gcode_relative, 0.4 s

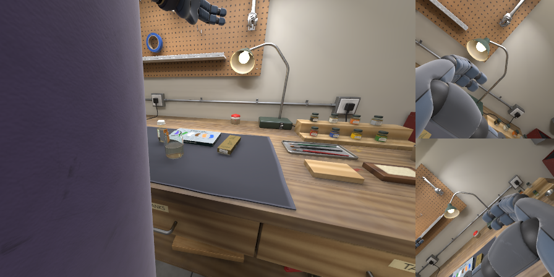R 450 -116 385, -28 96 -8, 96 27 -3, 83, tips 17 -11 104, 26 92 107, 7 92 107. L 438 419 421, 90 -42 -14, -42 -91 2, 83, tips 17 11 104, 26 -92 107, 7 -92 107. Head 60 21. Camera 199 81 259, 46 81 -37, 87 -50 0

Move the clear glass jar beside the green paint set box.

T1 G91 G1 X0.0 Y0.6 Z-0.2
T2 G91 G1 X14.6 Y55.7 Z-60.8 A-0.1 B6.4 C12.5 S82.6
